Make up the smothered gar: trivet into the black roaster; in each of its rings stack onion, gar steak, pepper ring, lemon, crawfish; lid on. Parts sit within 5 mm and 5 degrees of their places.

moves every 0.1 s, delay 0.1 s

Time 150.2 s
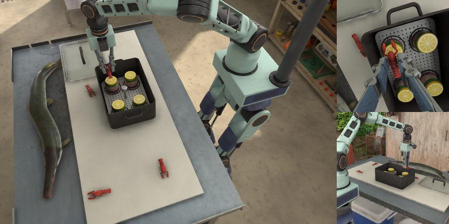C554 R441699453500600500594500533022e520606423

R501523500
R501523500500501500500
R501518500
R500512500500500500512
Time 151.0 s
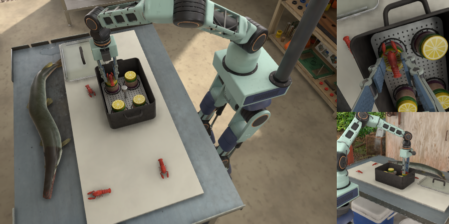C554 R441711453500600500595500533034e518609422

hold
hold
hold
R500489499
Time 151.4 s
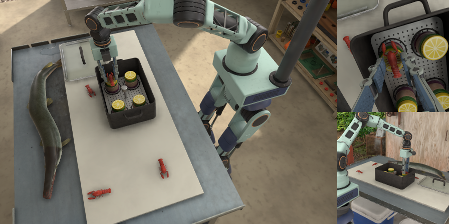C554 R441711453500600500595500533034e518609422

R500477496500500500506
R501469482500499500500e512492493
R501470468501496500500
R501480454502491500500
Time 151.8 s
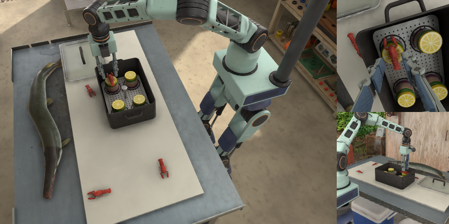C554 R441701448500600500594500534040e523606419

R501491449503487501500
R500498450503484502500
R500499455503482502500
R501499458503481502500
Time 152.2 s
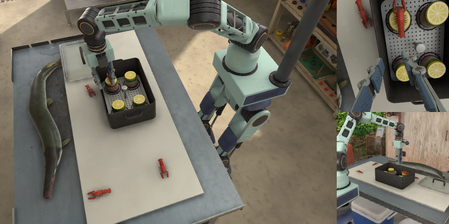C554 R441697427497600504585500552040e529606412

R501500458503481503500e513504483
R500500459503481503500
R500500459503481503500
R500500460503482503500
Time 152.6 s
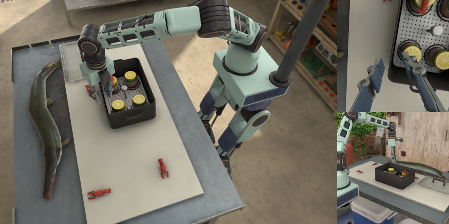C554 R442697409492599508567500574040e534607406

R501500458502481504500
R501503458502481504500
R501506458501481504500
R500510458501481504500
